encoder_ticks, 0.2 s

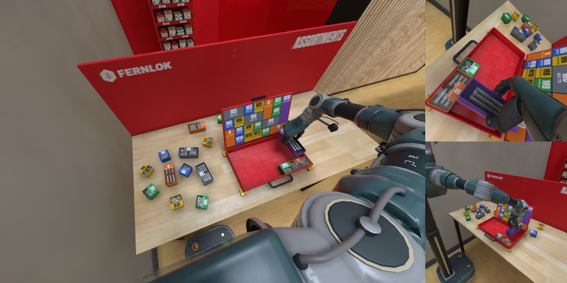R joints 72 81 -102 67 121 -68 -112, 384 -560 107, -2 -29 -96, 7 96 -29, 48, tips 15 14 124, 24 77 125, 7 77 126, -10 42 56, -22 41 51. Torso joints 852. Base. Head -20 55. Camera 121 -33 713, 54 -19 -82, -34 -94 0
2864,2970,892,2805,3425,1279,774,48,15,14,124,24,77,125,7,77,126,-10,42,56,-22,41,51,852,0,0,2048,1821,2675

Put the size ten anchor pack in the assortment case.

2861,2947,885,2753,3422,1265,716,33,17,39,119,23,64,123,6,64,122,-11,42,56,-21,41,52,852,0,0,2048,1822,2675
